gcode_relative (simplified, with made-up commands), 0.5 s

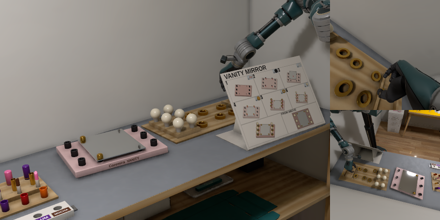R 168 -695 110, -2 0 -100, 21 -98 0, 22, tips 15 20 124, 15 70 125, 6 44 75, -10 40 66, -21 39 60. Base. Camera 1040 993 677, -30 -90 -32, -94 34 -7

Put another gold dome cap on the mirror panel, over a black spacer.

G91 G1 X-43.7 Y-19.5 Z-45.3 A0.2 B0.1 C4.7 S18.9
M100 (index) 0.1 -0.5 0.1
M100 (middle) 0.1 -0.3 -0.5
M100 (little) -0.3 1.2 0.1
